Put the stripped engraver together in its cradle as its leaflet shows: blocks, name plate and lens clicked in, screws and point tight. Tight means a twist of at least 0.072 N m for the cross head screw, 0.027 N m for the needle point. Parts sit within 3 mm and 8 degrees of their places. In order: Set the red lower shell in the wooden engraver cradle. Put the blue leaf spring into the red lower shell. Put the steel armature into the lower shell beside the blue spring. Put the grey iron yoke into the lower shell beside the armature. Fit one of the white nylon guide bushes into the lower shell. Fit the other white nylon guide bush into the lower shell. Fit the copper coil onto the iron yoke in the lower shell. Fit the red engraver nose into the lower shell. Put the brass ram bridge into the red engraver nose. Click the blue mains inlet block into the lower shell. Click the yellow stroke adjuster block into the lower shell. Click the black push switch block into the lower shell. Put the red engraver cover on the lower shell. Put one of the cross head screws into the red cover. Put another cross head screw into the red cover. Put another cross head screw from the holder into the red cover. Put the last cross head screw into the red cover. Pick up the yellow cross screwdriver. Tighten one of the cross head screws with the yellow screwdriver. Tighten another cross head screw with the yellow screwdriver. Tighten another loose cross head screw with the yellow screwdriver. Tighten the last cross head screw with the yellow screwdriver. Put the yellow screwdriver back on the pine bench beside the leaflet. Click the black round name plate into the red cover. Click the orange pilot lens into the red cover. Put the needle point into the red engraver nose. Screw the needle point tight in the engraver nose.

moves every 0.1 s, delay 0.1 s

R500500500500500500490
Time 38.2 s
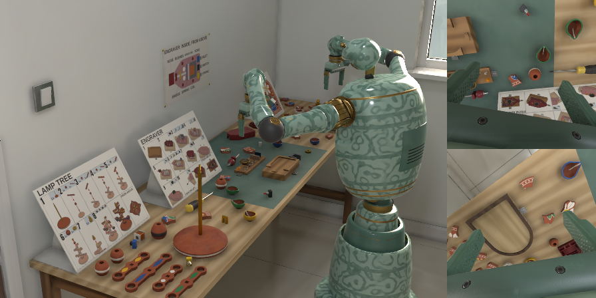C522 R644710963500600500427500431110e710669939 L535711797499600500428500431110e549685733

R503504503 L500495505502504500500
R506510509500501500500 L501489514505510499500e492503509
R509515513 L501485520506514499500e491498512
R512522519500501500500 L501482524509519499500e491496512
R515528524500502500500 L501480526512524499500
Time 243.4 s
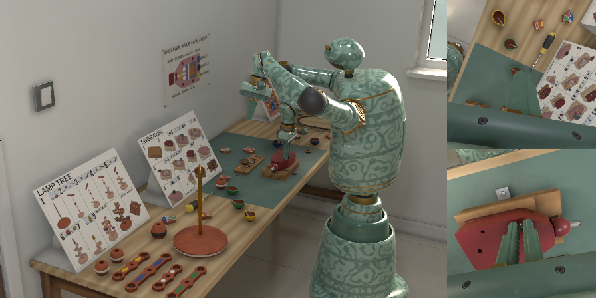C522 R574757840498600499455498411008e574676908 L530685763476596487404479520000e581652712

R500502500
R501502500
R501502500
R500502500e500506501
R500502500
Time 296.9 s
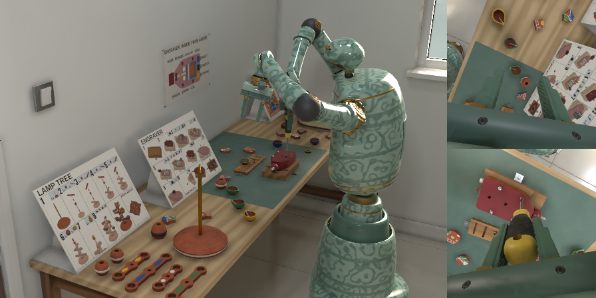C522 R575721839499600501498501400031e604621887 L531685763476596487404479520048e577658712

R501503500500552501500
R501503500500533501500
R500503501500512500500
hold
hold
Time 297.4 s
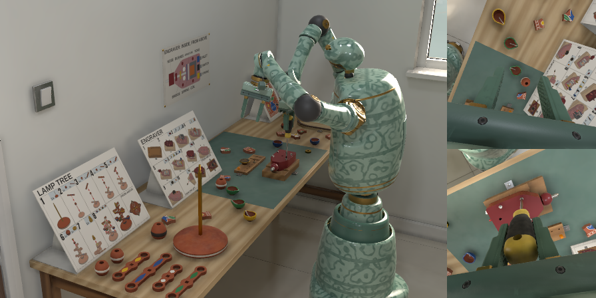C522 R575721839499600501441500419031e607619883 L531685763476596487404479520048e577658712

R500497501500497499500e493504512
R500491501500490499500e487509524
R500492501500472498500e473521538
R501496500500454499500e462535544
R499499500499446500500e465538536
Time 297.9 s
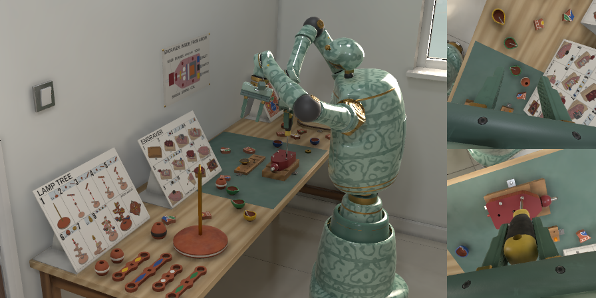C522 R575719840501600501468501405031e596628897 L531685763476596487404479520048e577658712

R499500500500445500500
R501500499500445499500
R501499499500445499500
R500500500500445500500
R501500500500445500500
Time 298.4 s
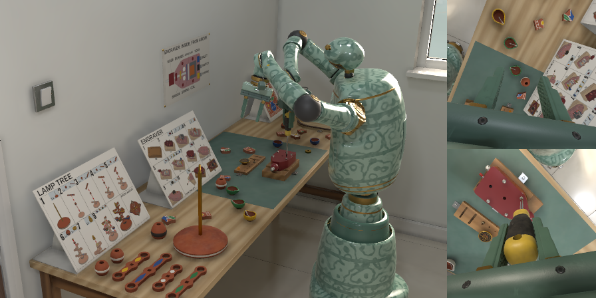C522 R575719840500600501558501419031e587641906 L531685763476596487404479520048e577658712

R501500500500445499500
R501499500500445499500
R500499500500445500500
R500500500500445500500
R501500500500445500500e492522501
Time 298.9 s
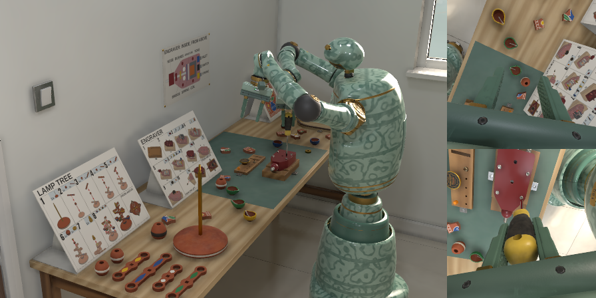C522 R574719840499600501600501509031e580655910 L531685763476596487404479520048e577658712

R501500500500445500500
R501500500500444500500
R501500500500444500500
R501500500500445500500
R500499500500445500500e494528497
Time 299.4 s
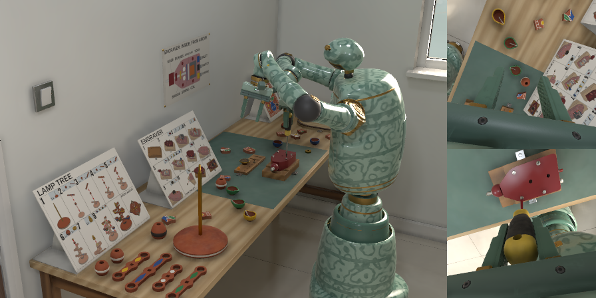C522 R575719840499600501532500595031e575671911 L531685763476596487404479520048e577658712

R500499500500445500500
R501500500500445500500
R501500500500444500500
R501500500500444500500e498517496
R501500500500445500500e500506498
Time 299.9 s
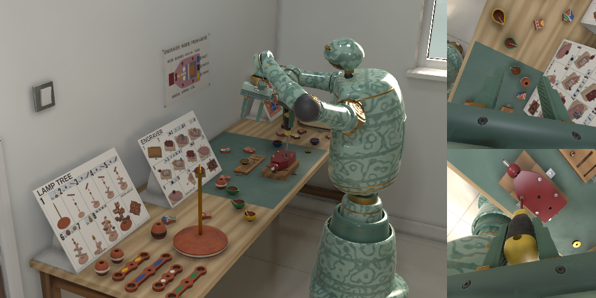C522 R574719840499600500434499575031e573684909 L531685763476596487404479520048e577658712

R500499500500445500500e500501499
R500499500500445500500e500500500
R501500500500445499500e500500500
R501500501500444499500
R501499501500444500500
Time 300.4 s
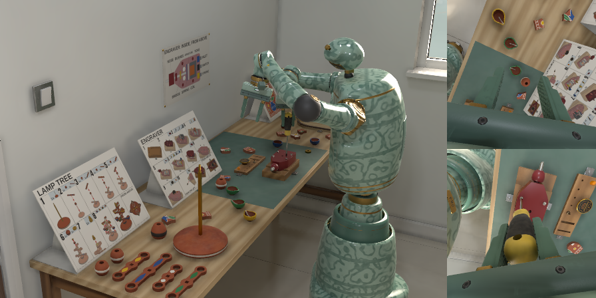C522 R574719840500600500402500481031e573686908 L531685763476596487404479520048e577658712

R500499500500445500500
R500500499500449500500
R501500500500468500500
R501499500500488500500
hold
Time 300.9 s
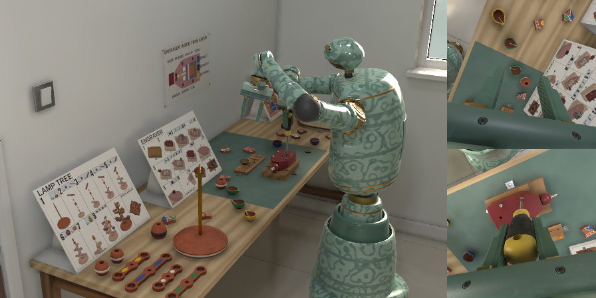C522 R574719840501600500447501415031e573693906 L531685763476596487404479520048e577658712

hold
hold
R500502500
R500504501
R500506501
R501508500500501500500
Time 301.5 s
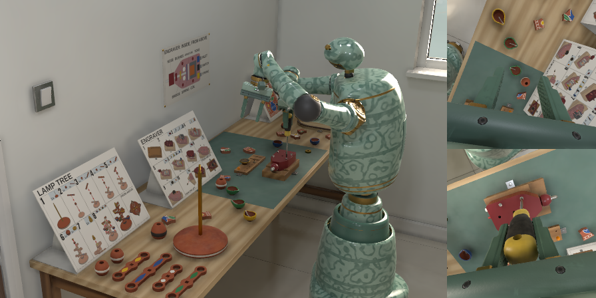C522 R574720840501600500447501415031e573694906 L531685763476596487404479520048e577658712

R501506500500505500500
R501504500500513500500
R500504500500530500500
R500503500500546500500
R500503500500554500500
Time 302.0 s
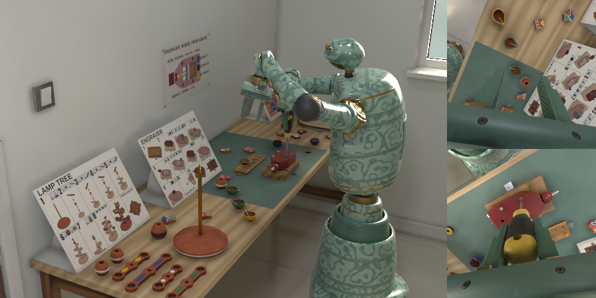C522 R574722840500600500429500430031e573693907 L531685763476596487404479520048e577658712

R500503500501556500500
R500503500501556500500
R500503500501557500500
R501503500501557500500
R501503501500556500500
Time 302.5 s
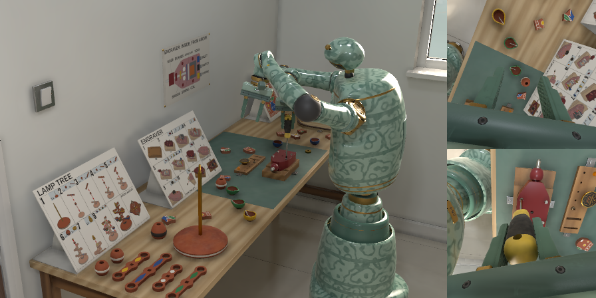C522 R574722840499600500403500524031e574680911 L531685763476596487404479520048e577658712

R501504501500556500500
R500503500500557500500
R500503500501557500500
R500503500500556500500
R501503500500556500500
